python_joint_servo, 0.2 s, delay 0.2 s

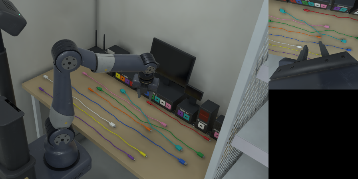R joints 28 12 88 12 72 -57, 441 -149 1015, 22 11 -97, 45 -89 0, 40. Torso joints 401. Base. Camera -528 -834 1969, 62 48 -61, 66 -75 8
arm.servo_j([0.484, 0.214, 1.527, 0.215, 1.260, -1.003])
arm.gripper.move(0.040)
torso.move(0.401)
base.move(0.000, 0.000, 0.000)

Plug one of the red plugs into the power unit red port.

arm.servo_j([0.380, 0.434, 1.433, 0.376, 1.112, -1.216])
arm.gripper.move(0.018)
